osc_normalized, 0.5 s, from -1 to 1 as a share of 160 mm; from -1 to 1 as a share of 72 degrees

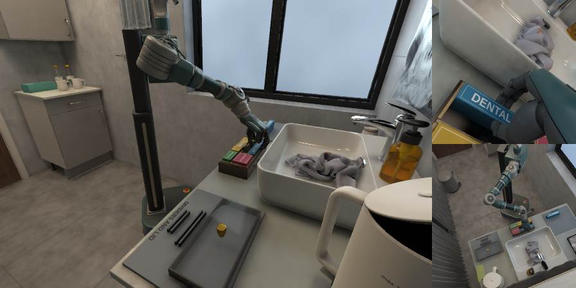R 356 -496 64, 1 -3 -100, 70 -71 3, 23, tips 15 27 124, 23 66 126, 7 66 125, -10 38 59, -21 40 53. Base. Camera -28 -1190 426, 26 87 -42, 96 -28 0

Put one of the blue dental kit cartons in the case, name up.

[0.001, 0.000, 0.013, 0.000, 0.000, 0.000, 0.43, -0.006, -0.074, 0.016, 0.005, 0.052, 0.010, 0.002, 0.044, 0.011, 0.000, 0.000, 0.000, 0.000, 0.000, 0.000, 0.000, 0.000, 0.000]
